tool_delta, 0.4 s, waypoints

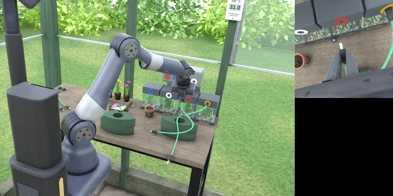R 229 590 1331, 15 88 45, 95 0 -31, 12. Base. Camera 746, 3 41 91, 100 -7 0

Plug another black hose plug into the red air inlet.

R506493534497500505488 B500500500
